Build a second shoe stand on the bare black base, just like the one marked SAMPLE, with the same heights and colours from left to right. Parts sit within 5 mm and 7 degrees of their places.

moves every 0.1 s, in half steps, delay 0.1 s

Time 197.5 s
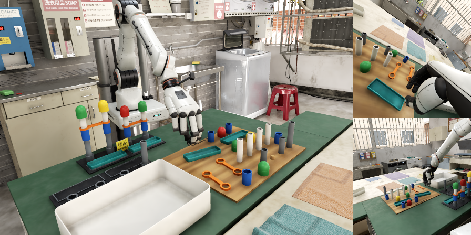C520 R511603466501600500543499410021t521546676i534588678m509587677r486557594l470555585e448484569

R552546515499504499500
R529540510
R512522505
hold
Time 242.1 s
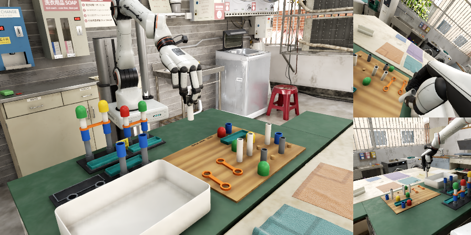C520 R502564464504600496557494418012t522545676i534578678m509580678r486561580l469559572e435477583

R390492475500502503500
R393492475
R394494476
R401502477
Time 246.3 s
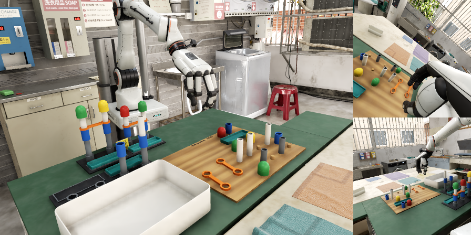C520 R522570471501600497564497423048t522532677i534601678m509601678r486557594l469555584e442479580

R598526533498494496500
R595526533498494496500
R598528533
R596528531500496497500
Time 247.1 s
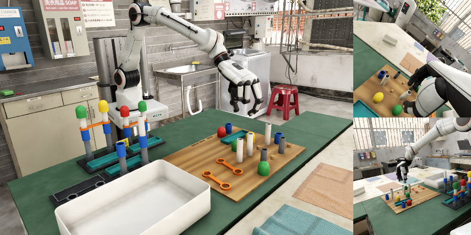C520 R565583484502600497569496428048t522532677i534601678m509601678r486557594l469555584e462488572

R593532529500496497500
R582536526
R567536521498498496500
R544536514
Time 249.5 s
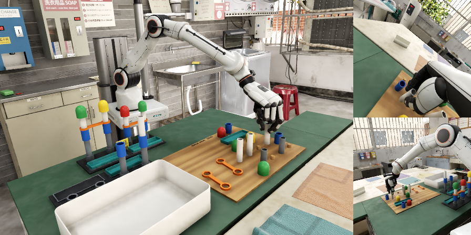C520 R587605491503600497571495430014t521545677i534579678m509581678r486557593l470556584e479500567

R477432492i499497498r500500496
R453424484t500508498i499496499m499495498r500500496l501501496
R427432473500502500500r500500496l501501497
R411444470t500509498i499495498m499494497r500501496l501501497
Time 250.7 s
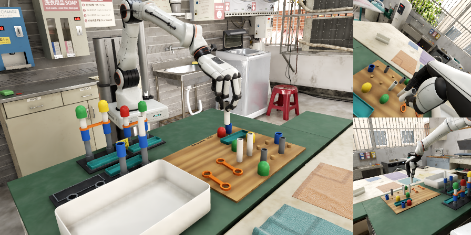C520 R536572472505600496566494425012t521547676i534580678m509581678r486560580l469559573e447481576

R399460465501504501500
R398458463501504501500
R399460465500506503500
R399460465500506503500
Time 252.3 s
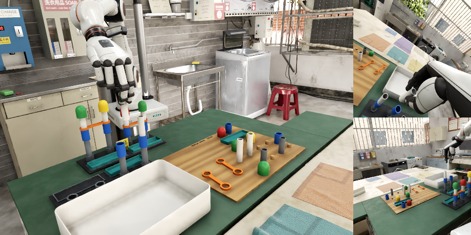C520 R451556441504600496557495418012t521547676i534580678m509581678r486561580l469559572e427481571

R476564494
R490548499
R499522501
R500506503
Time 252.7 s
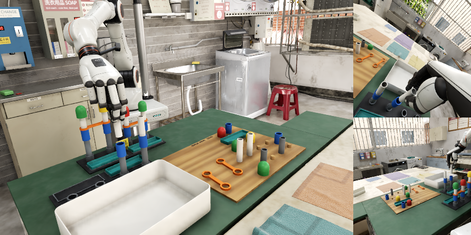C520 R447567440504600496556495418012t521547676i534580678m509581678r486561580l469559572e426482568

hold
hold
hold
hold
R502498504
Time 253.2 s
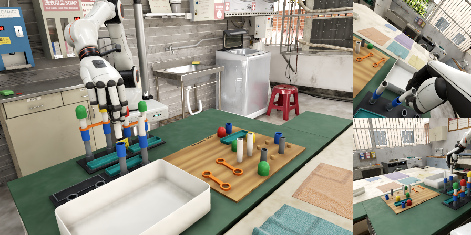C520 R447567440504600496556495418012t521547676i534580678m509581678r486561580l469559572e426482568

R503498503
hold
hold
hold
R501512501500500503500
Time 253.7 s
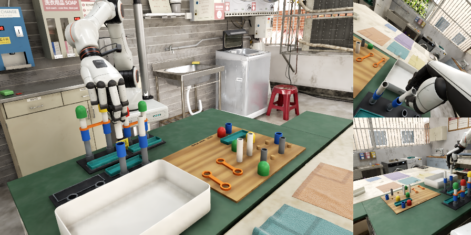C520 R448567440504600496556495418012t521547676i534580678m509581678r486561580l469559572e426482568

R501524501500500506500
R501526501
R500516500
R500514503
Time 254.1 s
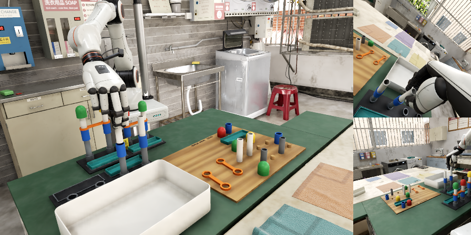C520 R448572440501600497556497418012t521547676i534580678m509581678r486561580l469559572e427482567

R500518503
R499524501
R499526501
R499516501
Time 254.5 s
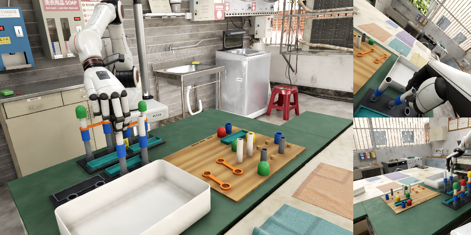C520 R448577440501600497557497418012t521547676i534580678m509581678r486561580l469559572e427483566

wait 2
R500500503t500508498i499496498m500496498
Rt500503500i500499500m500499500
R500498503t500499500i500501500m500501500
R500492503t500499500i500501500m500501500
R500466503t500498500i500502500m500502500
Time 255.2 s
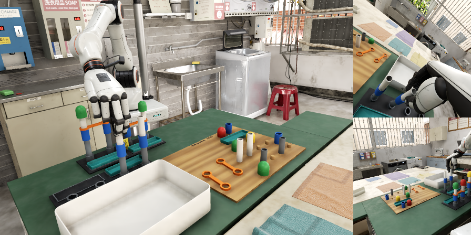C520 R448577440501600496557496418015t521545677i534581678m509582679r486561580l469559572e427483566

R500438503t500498500i500503500m500502500
R500426503t500495500i500507500m500507500r500499502l500499502
R500432503t500490500i500513500m500512500r500498506
R499458501t500487500i500516500m500516500r500499505l501497507
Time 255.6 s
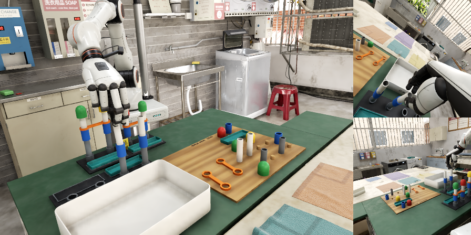C520 R448565440501600496556496418025t521541677i534587678m509588678r486560581l468558573e427481569

R499484501t500491500r500498509l501499504
Rt500498500i499506500l502497505
Rr500499506l501498504
hold
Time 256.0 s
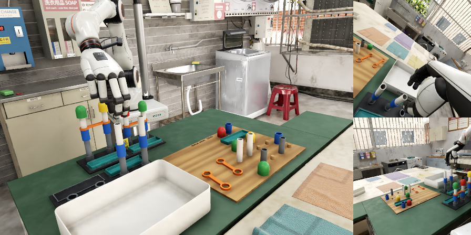C520 R448562440501600496556496418048t521531677i534601678m509601679r486557591l470555580e427481569

Rr500500502l500500502
Rm500500499l501500502
Rt500495501i499507502m500494496
Rt500481502i496522503m499476481
Rt500467501i494537500m499464456
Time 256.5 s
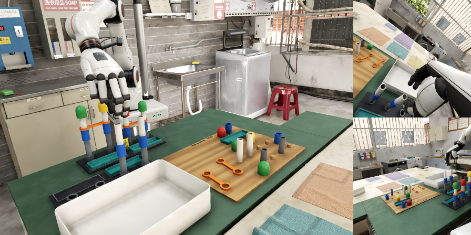C520 R448562440501600496556496418051t521529678i533606680m509596675r486557594l470554583e427481569

Rt501465498i493535496m500470445l500501501
Rt501474497i492522495m501488459
Rt500485497m501499476
Ri497503499m501500489
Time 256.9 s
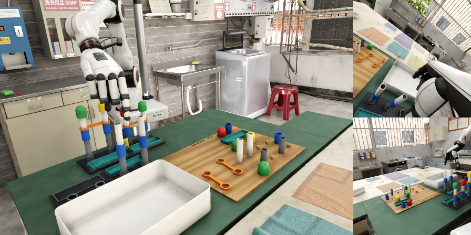C520 R448562440501600496556496418094t522488676i523647677m508561614r486557594l470555584e427481569

Rm500500494
Rt500499500m500500498
R504496501500502500500t500507501i500497501
R525492499500508500500t500512502i500492502
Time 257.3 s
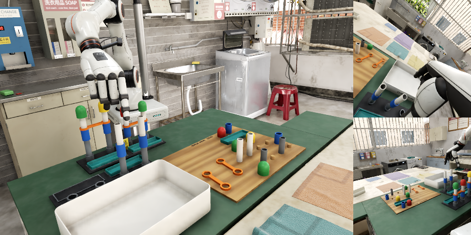C520 R448562440501600496556496417100t521484675i521648676m509562606r486557594l470555584e427481569

R551490495499516499500t500514501i500489501
R572504493497524500500i500489501
R580524492499532501500i500488500
R579536494500534500500i500488500
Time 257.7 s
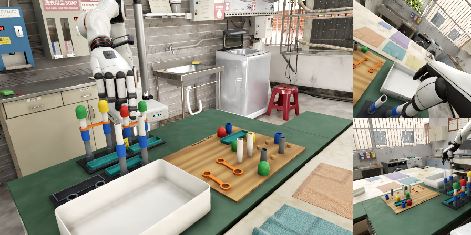C520 R460562438501600496544496410076t521501679i521634678m509562606r486557594l470555584e431481570

R572536493497534500500t500502499i500489500
R563532493497532500500t500509500i500489500
R562532495497532500500t500511500i500488499
R562538495497532500500t501510500i500489493
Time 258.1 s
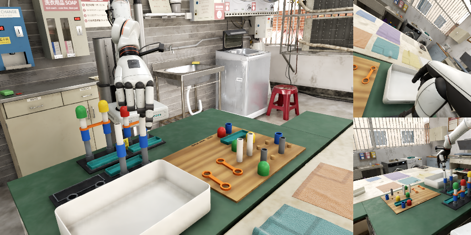C520 R474569436499600496520497402062t520506677i521618678m509562606r486557594l470555584e438483567

R564548496496534499500t506511500i501488483
R568558494497538497500t514512502i502489481
R569566496494540497500t517493502i502490487
R569572496494542497500t517482503i502490495
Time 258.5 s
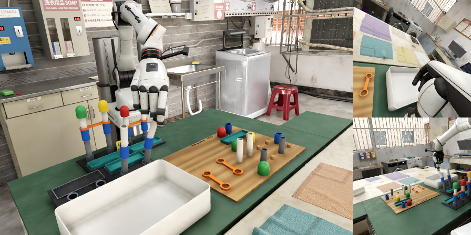C520 R486573433497600497496497400028t504532673i523601659m509562606r486557594l470555584e446487560

R569580501494542497500i501494499
R571590503494544497500i500495500
R568598503494542497500t520487504i499500500
R569590493490540496500t510507500i500496498m500500498r500500498l500500498
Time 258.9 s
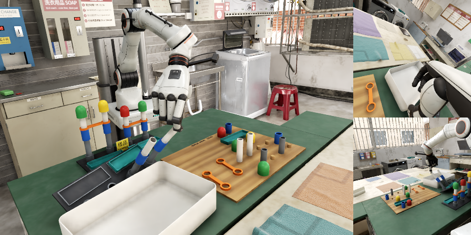C520 R502585432495600499469498405039t515517676i524593656m509562606r486557594l470555584e460498551

R570566491490538496500t506525497i502490495m500499495r500500496l500500496
R569574493493534499500t504526496i503487494r500500496l501501496
R565582492496526499500t502519493i502487496m500500495r500500496l501501496
R552586494499520499500t499487491i498506505m500501505r500500504l500500504
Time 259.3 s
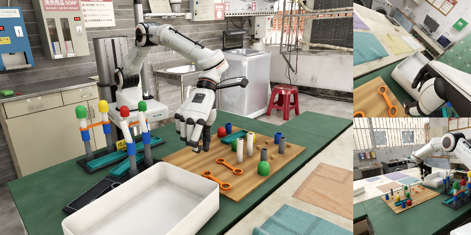C520 R517601430496600496445494417006t523543673i527582651m509561601r486557590l470556580e474516542

R535580494499512499500t501487483m500501506
R521568498499506499500t501495486
R510552498499504499500t502507491
R503530500t501507498
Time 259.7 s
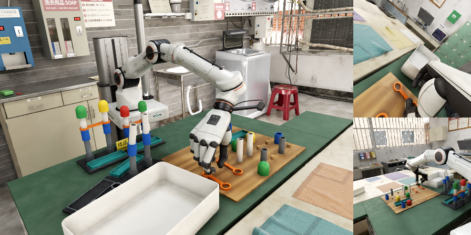C520 R524618428495600496438494422017t524537656i525589657m509562606r486557594l470556585e480530538

R499512501t500505500
Rt500503500
hold
hold
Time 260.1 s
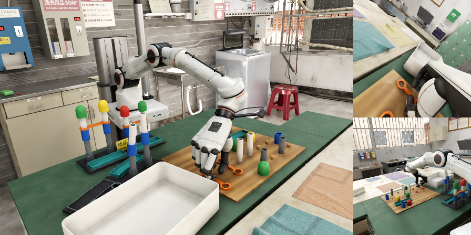C520 R524620428496600496438494422011t524543655i525589657m509562606r486557594l470556585e480530538

hold
R497498500
R494498500
hold
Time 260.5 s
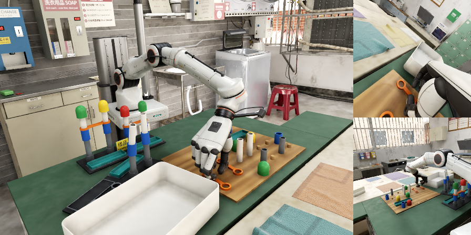C520 R524620428496600496438494422011t524544655i525589657m509562606r486557594l470556585e480530538

hold
hold
R497494500
R497470500
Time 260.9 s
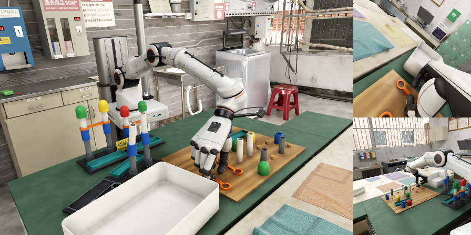C520 R524620428496600496438494422011t524544655i525589657m509562606r486557594l470556585e480530538

R499442501
R499424501
R497426503
R496440502
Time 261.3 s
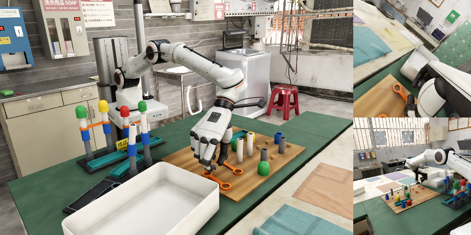C520 R524608428496600495438494422011t524544655i525589657m509562606r486557594l470556585e479525539

R497456500
R499476501
R499492501
hold
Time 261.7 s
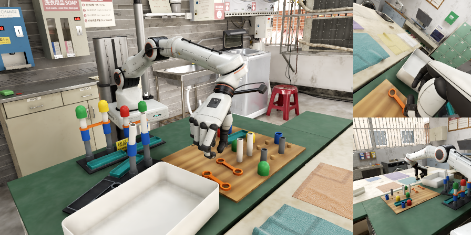C520 R524600428496600496438494422011t524544655i525589657m509562606r486557594l470556585e478524540

hold
hold
Rt500496505i500505506m500500505
Rt500480518i498523519m499502527
Rt500459521i501543520m497531558
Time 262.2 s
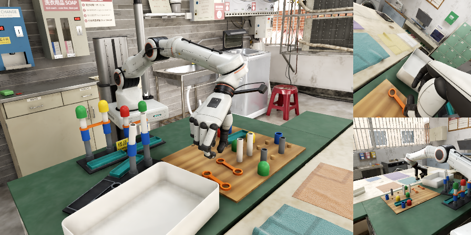C520 R524600428496600496438494422016t524540659i524594662m509561610r486557594l470556585e478524540

Rt499454514i508544511m499571562
Rt498466502i508530500m502572537
Rt498484498i507512498m503549510
Rt498492498i503506499m501523500
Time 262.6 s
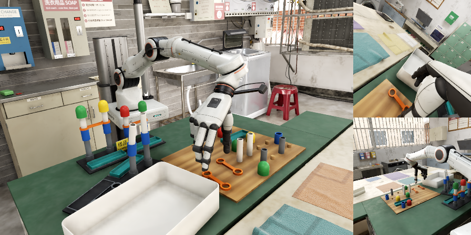C520 R524600428496600496438494422128t523490676i531645678m508633678r486557594l470556585e478524540

hold
Ri501501500
hold
hold
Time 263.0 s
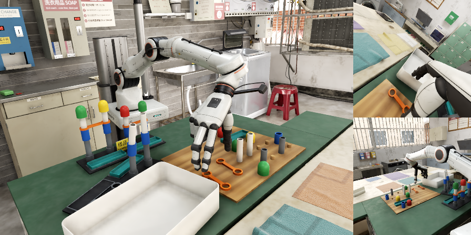C520 R524600428496600496438494422136t521484675i534649677m509649678r486557594l470556585e478524540

R483472504t500505501i500492501m500496500
R465448506501500501500t500510502i500487501m500490500
R441432505503502503500t500513501i500487500m500489500
R424442509504502504500t500513500i500489500m500488500
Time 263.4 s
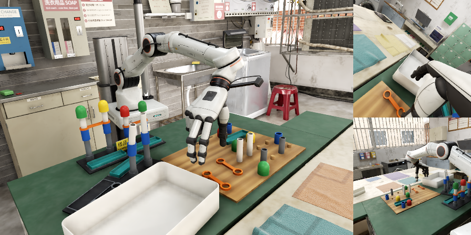C520 R517592429495600497437494422121t522495677i534635678m509639678r486557594l470556585e474517542

R413444509504502504500t500510500i500488500m500488500
R411448511507504504500t500511500i500488500m500488500
R413452509509504505500t500512500i500489500m500488500
R410452510509504508500t500510500i500488500m500488500
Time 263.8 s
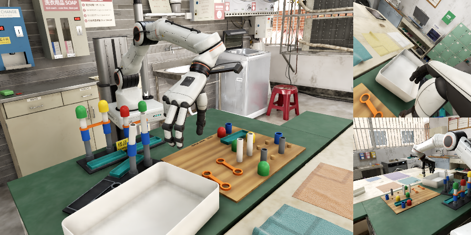C520 R499581431492600501436496423090t522510677i534620678m508623678r486557594l470556585e464505546

R407450510509504508500t500510500i500488500m501488500
R413452509507504507500t500509500i500488500m501488500
R413454509507504507500t500510500i500489500m500488500
R413456509507504507500t500509500i500495500m500494500
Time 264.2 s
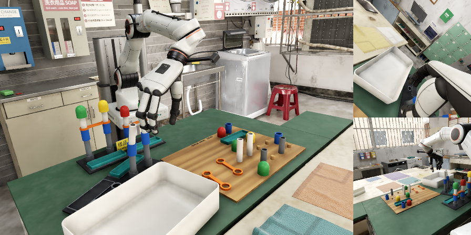C520 R479570434488599507434497425062t522522677i534604678m509607678r486557594l470556585e456498549

R418464509506504505500t500510500i500497500m500494500
R427476509504504504500t500502499i500497499m500497499r500500499
R445496507t501511498i499492499m500491498r500500497l501500497
R466512504502500504500t499500500i500500501m500499500r499500500l501500500
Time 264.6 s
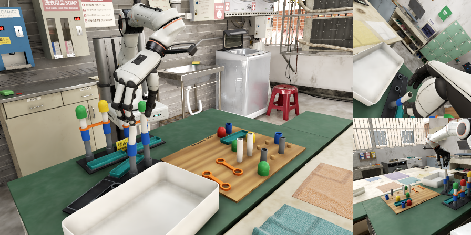C520 R464566435486599510432498426047t522531676i533598677m509600677r486557593l470556584e450493552

R486514503t500509499i500497500m500497500r500500499l500500499
Rt499498501i501504500m500503501r500500502l500500502
Ri500503500r500500501l500500501
Rt500496501
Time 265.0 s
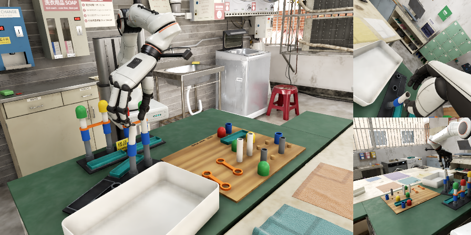C520 R462567436485598511433497426045t521534676i534600678m509600678r486557594l470556585e449493552

R499498501
hold
R499500507497500500500t500506500i500495500m500495500
R499504518490500499500
R498506528485500502500t500506500i500494500m500495500
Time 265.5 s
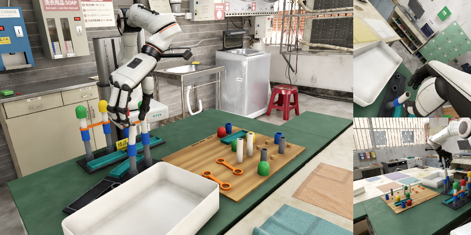C520 R462568437485599508433495426039t521537677i533597678m509597678r486557594l470556585e449491555

R499508531482500502500t500505500i500494500m500495500
R500510530483500501500t500504500i500494500m500495500
R498510528485500502500t500504500i500494500m500495500
R498514526487500502500t500504500i500494500m500495500
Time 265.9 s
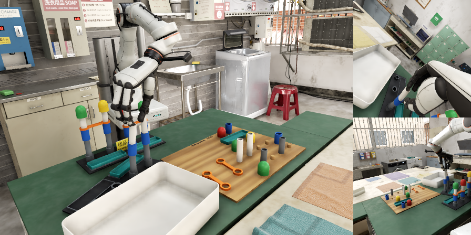C520 R462570442483598494433484428027t522542677i533589678m509591678r486557594l470556585e446485564

R498524520490500502500t500505500i500495500m500495500
R495536514494500500500t500505500i500495500m500495500
R493550507t500505500i500495500m500495500
R493556505t500505500m500495500
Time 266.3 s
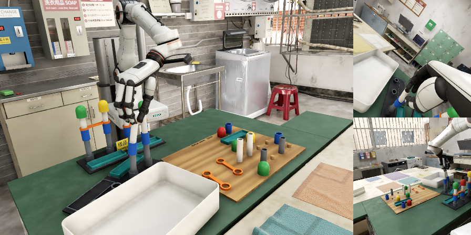C520 R462570444483597484434477429015t522548677i534585678m509584678r486557594l470556585e445483568

Rt499505500i500496500m500495500
Rt499505500m500495500
Rt500505500i499496501m500495500
Rt500505500m500495500
